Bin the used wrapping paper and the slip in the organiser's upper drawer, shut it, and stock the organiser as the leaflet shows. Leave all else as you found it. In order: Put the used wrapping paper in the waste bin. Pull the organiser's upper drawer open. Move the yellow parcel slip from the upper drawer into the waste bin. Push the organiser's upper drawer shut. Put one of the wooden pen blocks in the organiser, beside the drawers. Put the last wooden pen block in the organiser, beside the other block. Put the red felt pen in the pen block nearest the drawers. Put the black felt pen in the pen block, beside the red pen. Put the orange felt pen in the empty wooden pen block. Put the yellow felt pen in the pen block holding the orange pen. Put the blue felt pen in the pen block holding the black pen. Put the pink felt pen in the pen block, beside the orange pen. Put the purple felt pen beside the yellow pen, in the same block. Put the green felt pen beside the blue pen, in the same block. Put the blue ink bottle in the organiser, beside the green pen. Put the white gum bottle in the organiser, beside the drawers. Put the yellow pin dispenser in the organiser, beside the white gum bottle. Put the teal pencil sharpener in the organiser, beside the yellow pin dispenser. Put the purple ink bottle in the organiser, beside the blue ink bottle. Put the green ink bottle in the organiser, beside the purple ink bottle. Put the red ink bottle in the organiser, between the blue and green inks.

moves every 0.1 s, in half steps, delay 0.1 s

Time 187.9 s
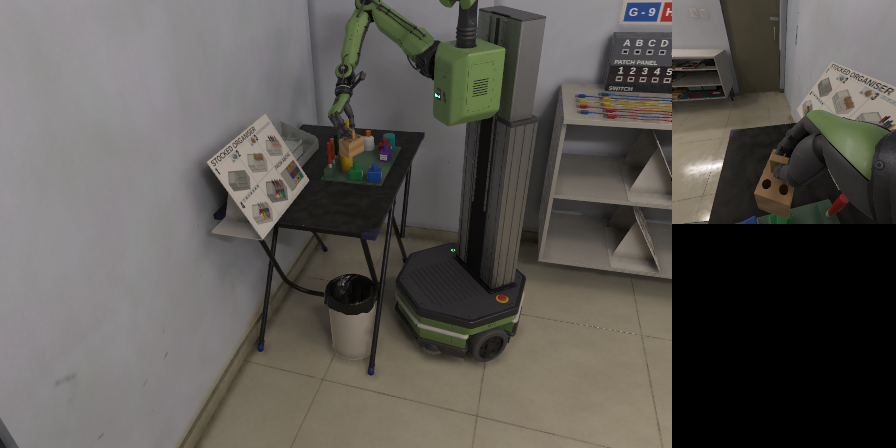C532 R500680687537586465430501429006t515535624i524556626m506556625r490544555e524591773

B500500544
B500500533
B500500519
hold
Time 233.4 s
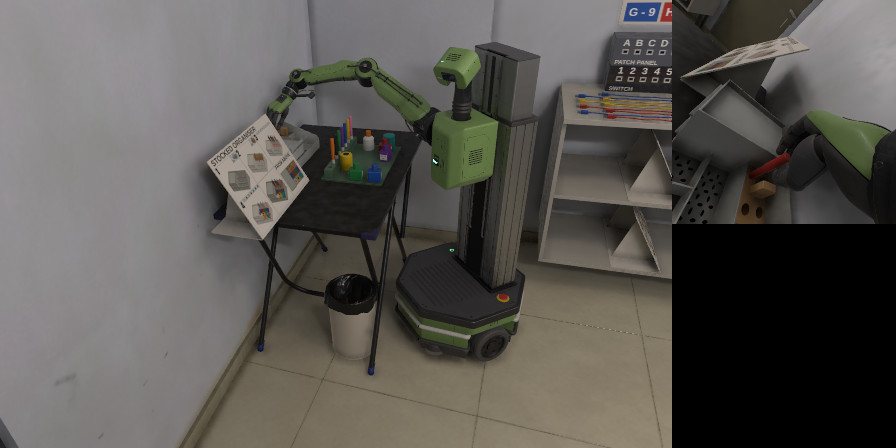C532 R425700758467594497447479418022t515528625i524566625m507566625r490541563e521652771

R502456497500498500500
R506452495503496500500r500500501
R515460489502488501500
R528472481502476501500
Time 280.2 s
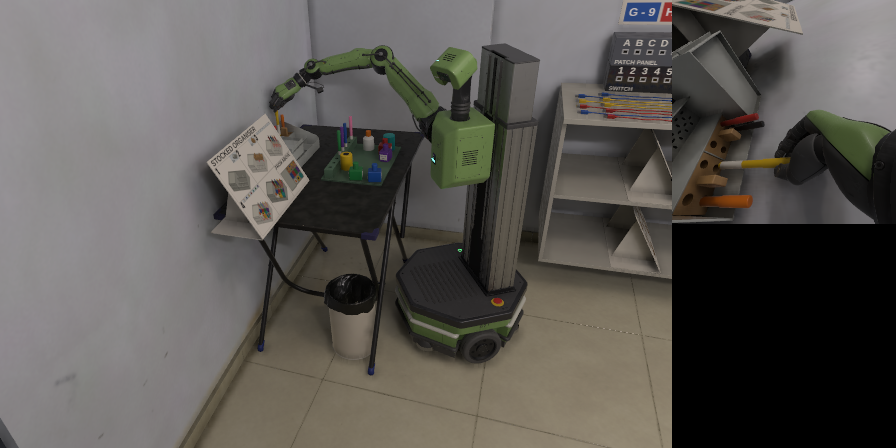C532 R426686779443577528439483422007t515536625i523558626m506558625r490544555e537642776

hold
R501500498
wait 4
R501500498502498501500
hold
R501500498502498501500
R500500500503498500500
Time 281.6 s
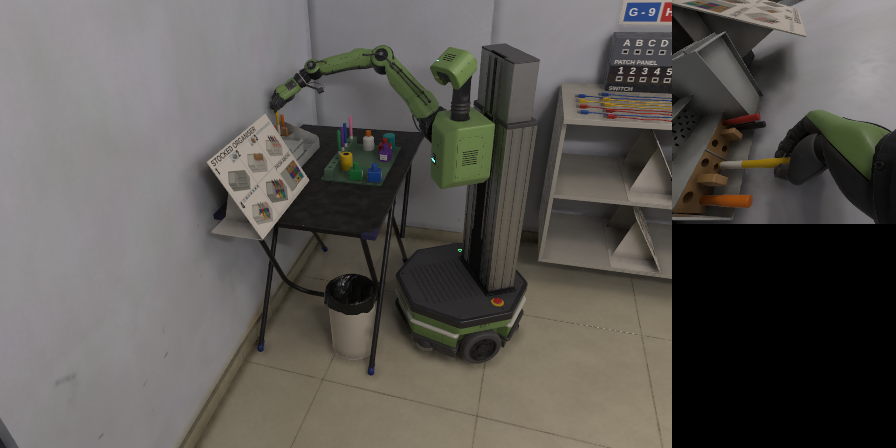C532 R426686778442576528441485420007t515536625i523558626m506558625r490544555e537642776

R500500500503498500500
R501502498t504515495
R501504498502498501500
R500506500
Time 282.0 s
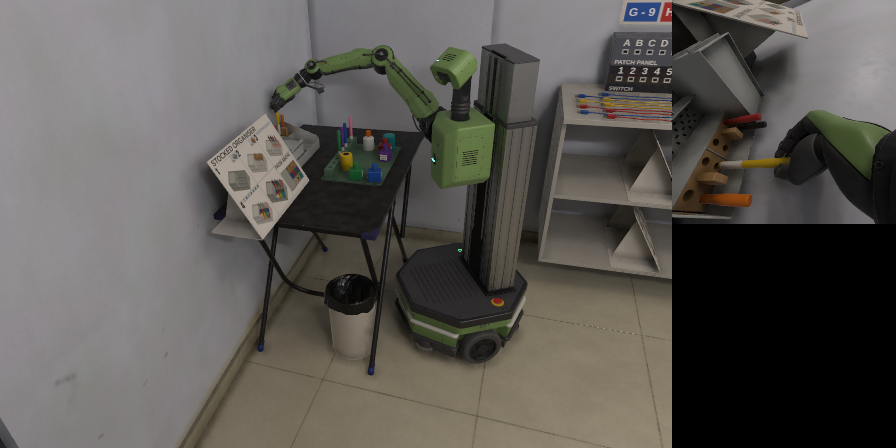C532 R426686778441576529442486419007t515536625i523558626m506558625r490544555e537642776

R500510500
R500512500
R500512500
R500508500500500500500
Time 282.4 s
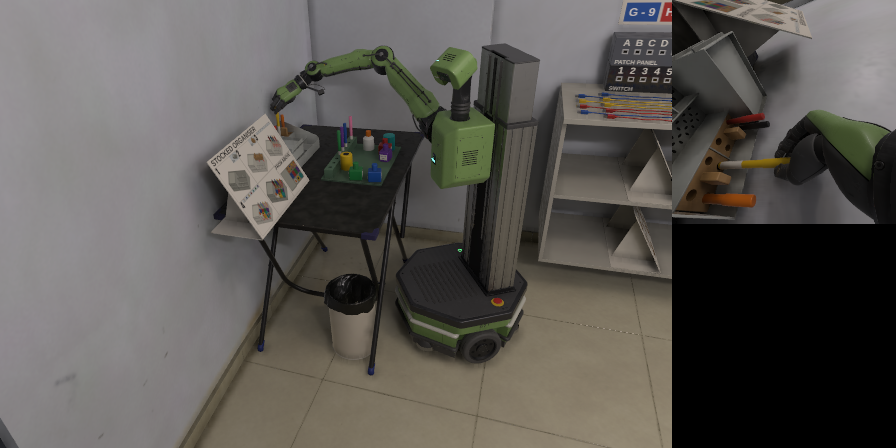C532 R426688778441575529443486419007t514536625i523558626m506558625r490544555e538643777

hold
hold
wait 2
R498516499498502499500
R497534500500504497500
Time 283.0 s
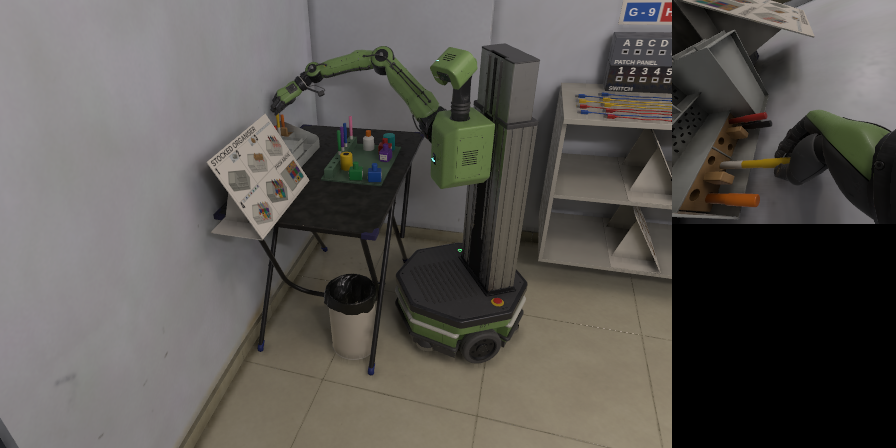C532 R426689779441575529443486419007t514536625i523558626m506558625r490544555e538643777

R497546500500506497500
R498544499500506500500
R500536497500506500500
R500526500
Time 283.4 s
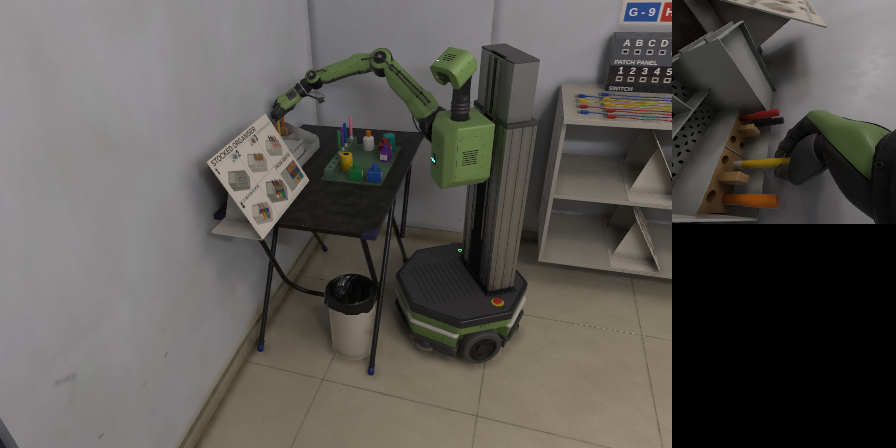C532 R426697779443576531439486422007t514536625i523558626m506558625r490544555e536645778

R500514500500502500500
hold
hold
hold
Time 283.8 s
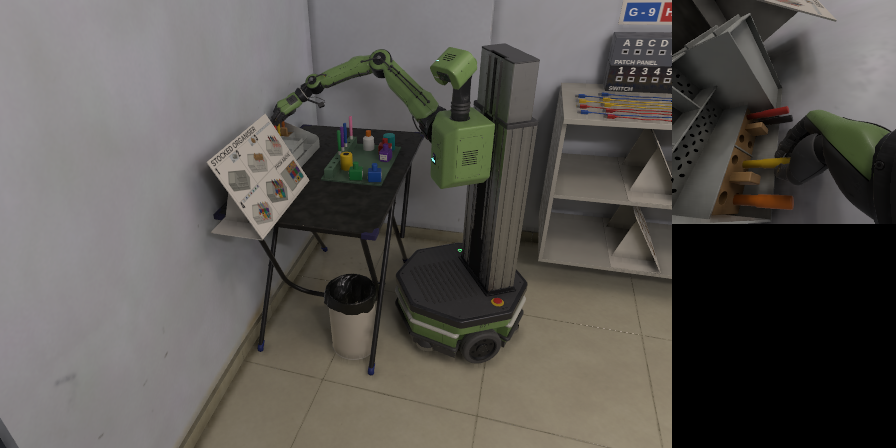C532 R426701779443576532438486423007t514536625i523558626m506558625r490544555e536646779

hold
Rt502508498i499494498m500498499
Rt499500500i500499500m500499500
Rt500499500i500501500m500502500
Rt500498500i500503500m500503500
Rt501497500i499504500m500504500
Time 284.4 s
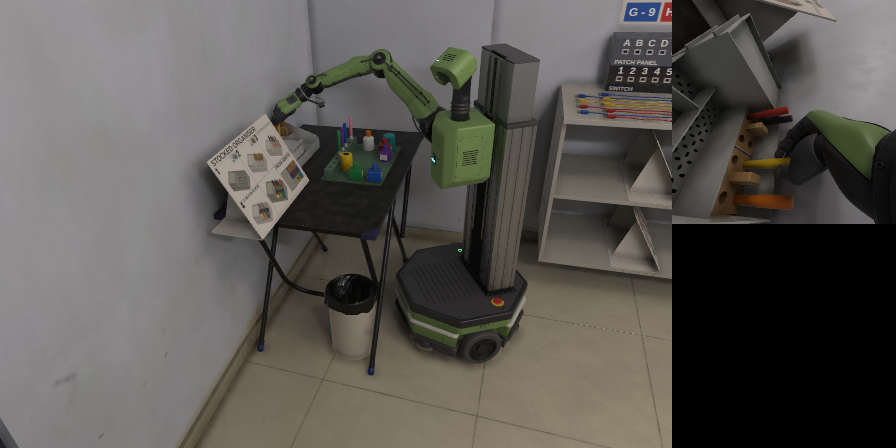C532 R426700779444576532438486423010t514534625i523559626m506559626r490544555e536646779

Rt501493500i500507500m500507500r500499502
Rt501495500i500505500m500504500r500499505
Ri501502499r500499505
Rr500499505
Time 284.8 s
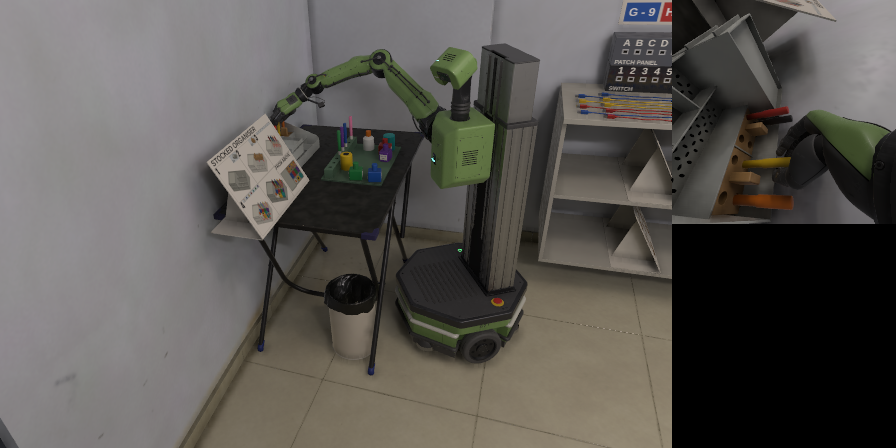C532 R426700779443576532438486423022t515529625i523566626m506565626r490543558e536646779

Rr500499505
R500490500r500498504
R500470500499496502500r500499503
R503454500499494502500
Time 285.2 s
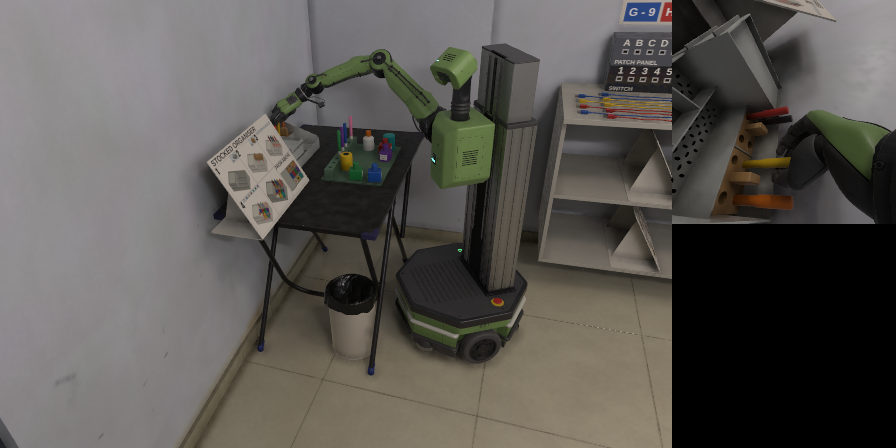C532 R426700779443576532438486423022t515528625i524565625m506565626r490541564e536646778

R503446500499494502500r500500501
R511452495498490499500
R523464492495484497500
R538474485493478495500
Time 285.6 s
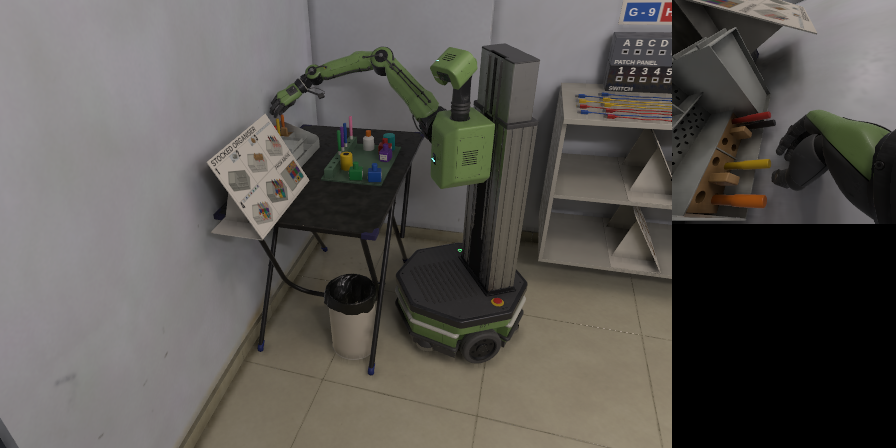C532 R427690778441576528442485420022t515528625i524565625m506565626r490540566e538643778

R551482480493470493500
R557486474493466493500
R560486474492464494500
R563488473492464494500
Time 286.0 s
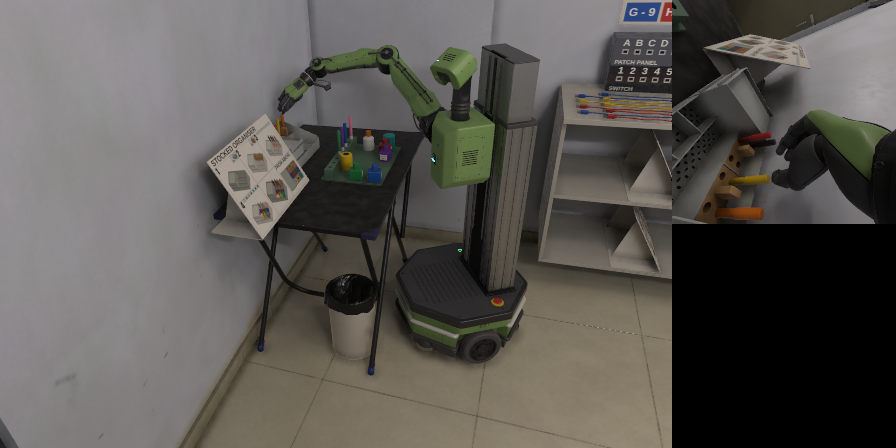C532 R436686773441579513459483411022t515528625i524565625m506565626r490540566e543644782

R563488473493462495500
R562490475494462498500
R562490478493462500500
R564492479493462500500
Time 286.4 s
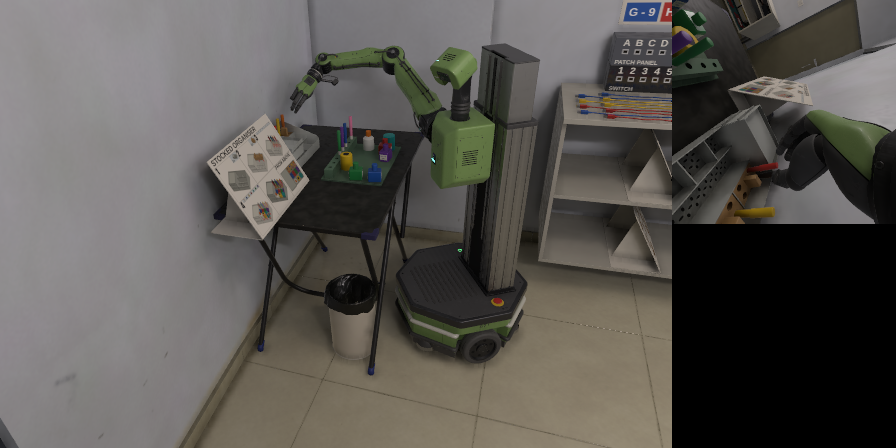C532 R449683767442581493483480404022t515528625i524565625m506565626r490540566e549646787

R562494478492462501500
R561494480493464503500
R560496484493464503500
R560496484492462504500
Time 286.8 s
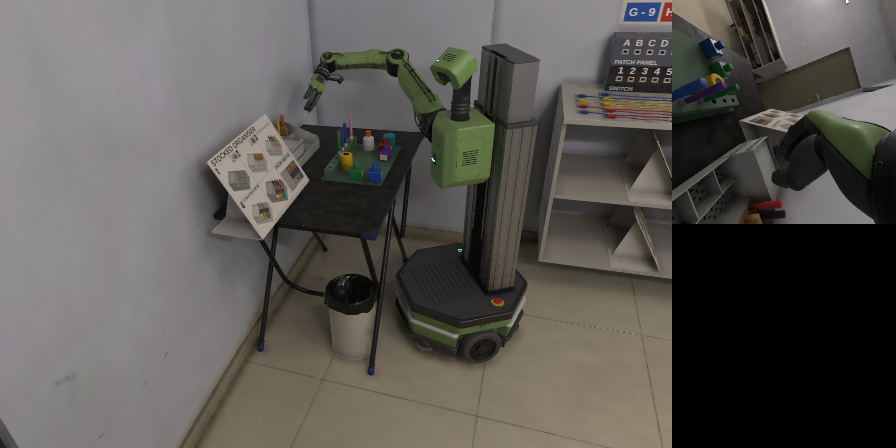C532 R461681762445579473510474404022t515528625i524565625m506565626r490540566e553650791

R559500486491462506500
R557500489493464507500
R556502490493464507500
R556504490493464507500
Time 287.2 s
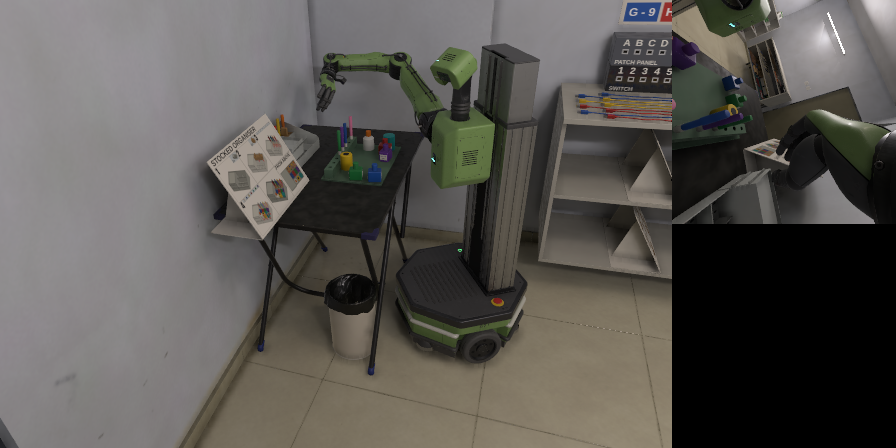C532 R474681759451575455536471411022t515528625i524565625m506565626r490540566e556654795

R553508494493464507500
R552512495493464507500
R551516497490464507500
R547520499490466507500
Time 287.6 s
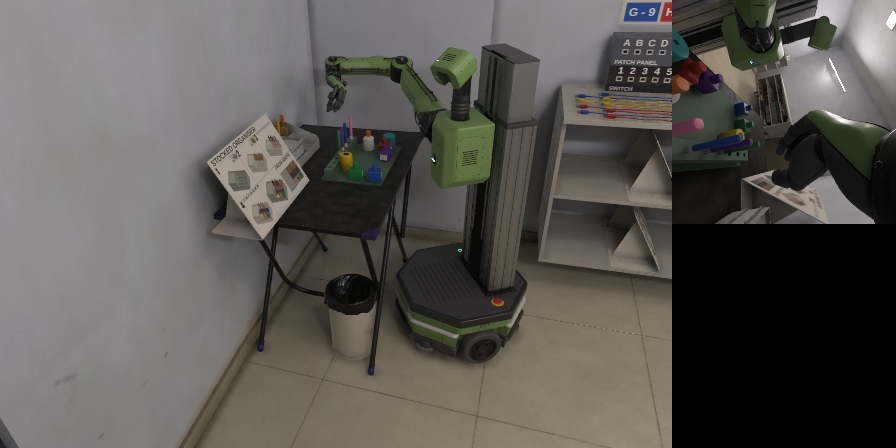C532 R485682757460569440559469426022t515528625i524565625m506565626r490540566e557659797

R542528500488468506500
R532532500489472505500
R523534502492480501500
R513526502496488499500
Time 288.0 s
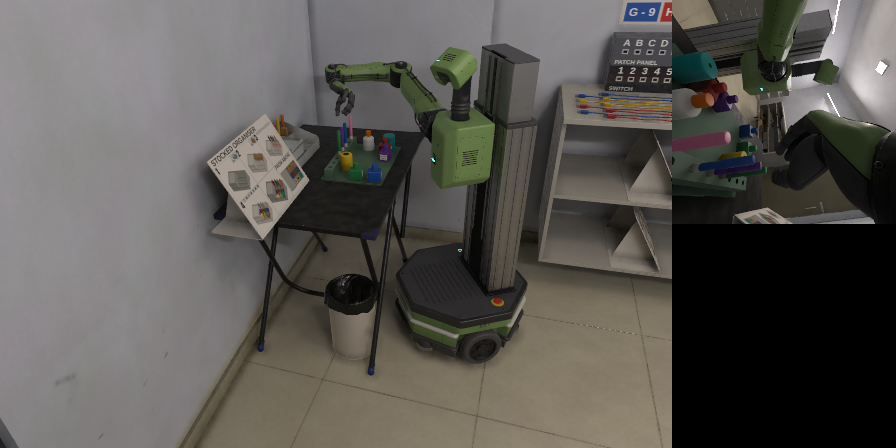C532 R494687756472562426576467444022t515528625i524565625m506565626r490540566e557665799

hold
R501502498500498500500
hold
hold
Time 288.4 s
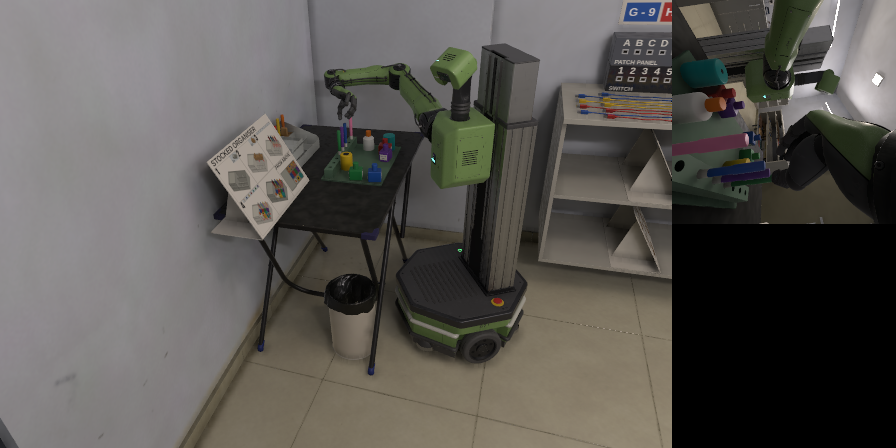C532 R496690756476560424579466449022t515528625i524565625m506565626r490540566e556666799

R500500500
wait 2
R498516499500498500500t500497500i500503500m500504500
R497534500500494500500
R497542500500494500500i500503500
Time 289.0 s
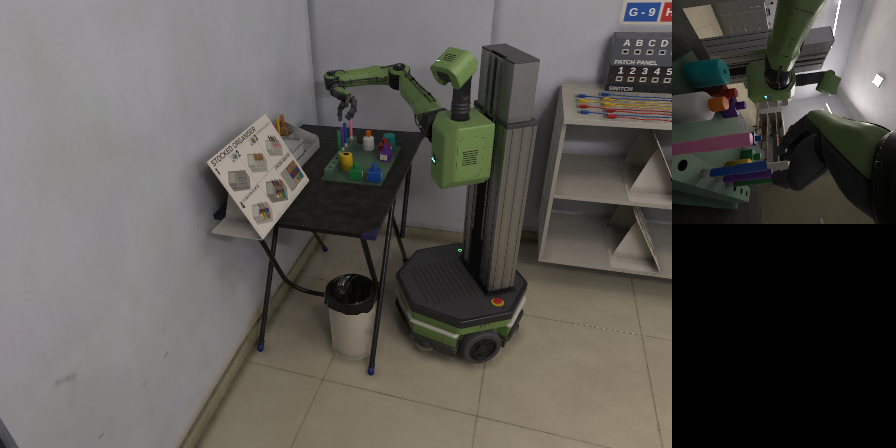C532 R496692756477560423579466450025t515527625i524567625m506567626r490540566e555666799

R498540499500494500500
R500534500
R500528500501496498500
R500516500
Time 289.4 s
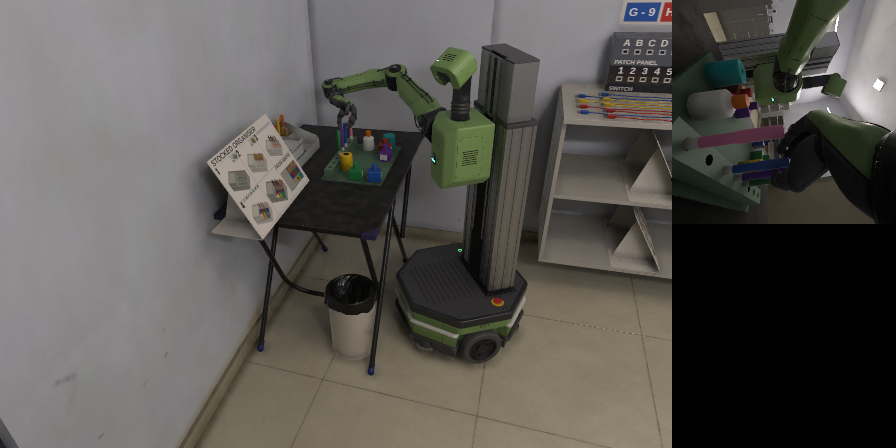C532 R496700756480560422581465453029t515525625i524569625m506569626r490540566e553667798

hold
hold
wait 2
Rt500508500i500495500m500494500
hold
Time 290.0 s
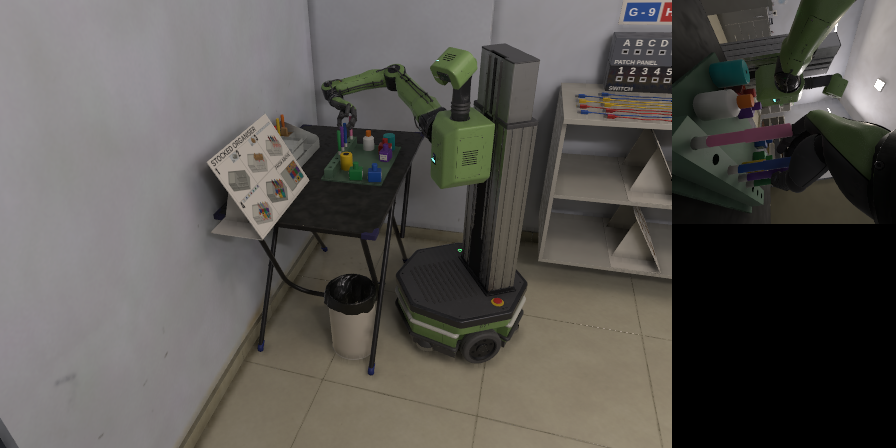C532 R496702756481560422581465453028t515525625i524569625m506569626r490540566e552667798

Rt500507499i500495500m500494499
Rt500506499i500495500m500494499
Rt500505500i500495500m500495500
Rt500499500i500495500m500501500
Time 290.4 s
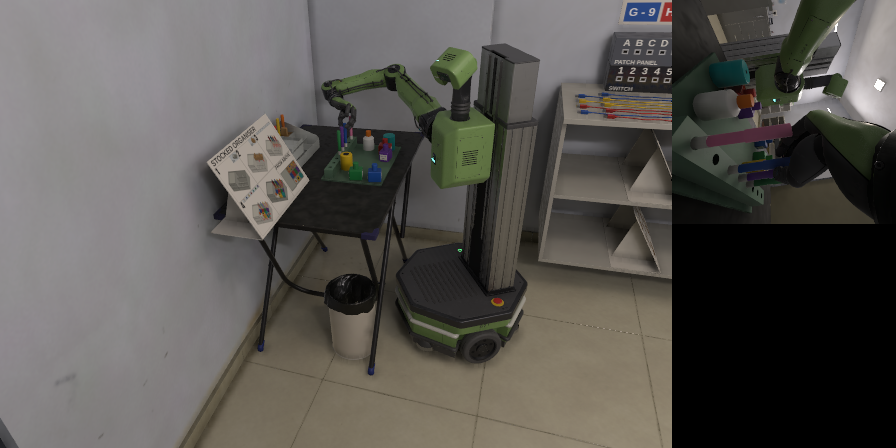C532 R496702756481560422581465453013t515534625i524562625m506562625r490540566e552667798

Ri500495500
Ri500495500
Rt500504499i500499499m500498499
Rt501509498i499499499m500496499r500500499
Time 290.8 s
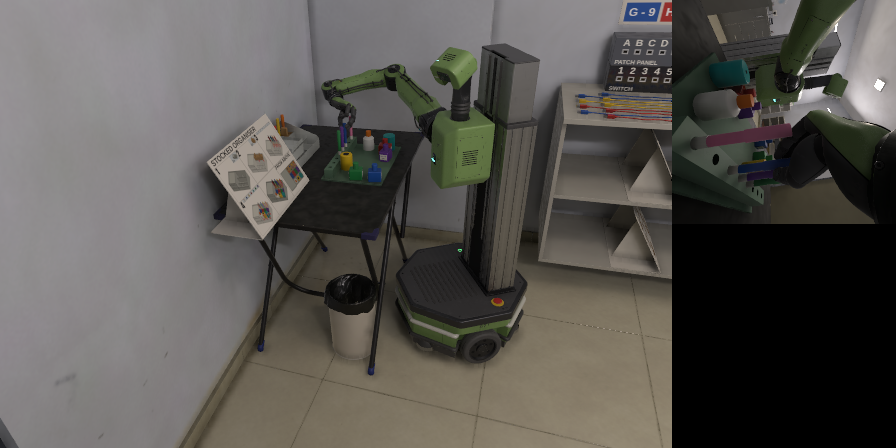C532 R496702756481560422581465453013t515532625i524557626m506563625r490540566e552667798

Rt502513496i499497498m500495498r500500497
Rt502511497
R500492500i499495498r500500497
R500478500500502500500m499495498r500500497
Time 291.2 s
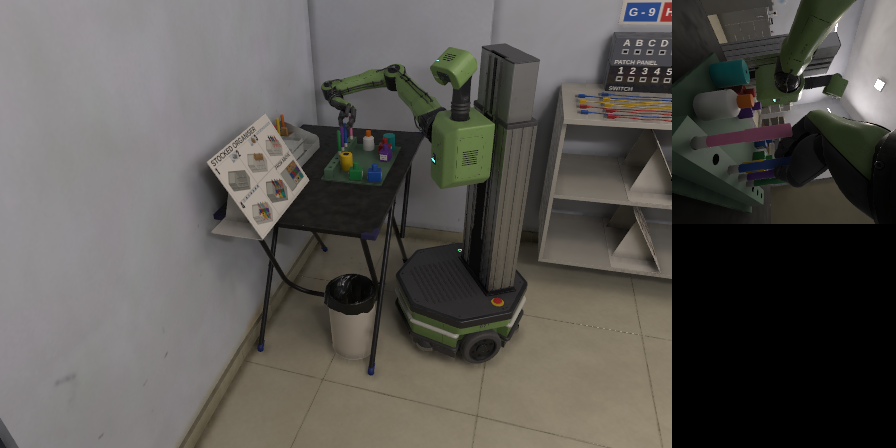C532 R496702756481560422581465453009t515535624i524558625m507562625r490540563e552667798

R501464498500504500500r500500497
R501458498500506500500
R501460498500506500500r500501497
R503464500499506502500
